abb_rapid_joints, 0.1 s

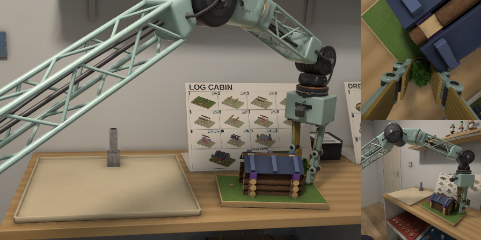R joints 59 57 58 0 65 -5, 549 -876 868, 1 0 -100, 81 58 0, 35. Torso joints 18. Base. Camera -664 -278 1355, 95 -17 -25, -17 -98 3
MoveAbsJ [59.4,57.1,57.5,0.3,65.1,-5.2], vmax, fine, tool0;
g_MoveTo 35.4;
Set_torso [18.1];
Set_base [0.0,0.0,0.0];

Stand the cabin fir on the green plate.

g_MoveTo 45.6;
Set_base [0.0,-0.1,0.0];
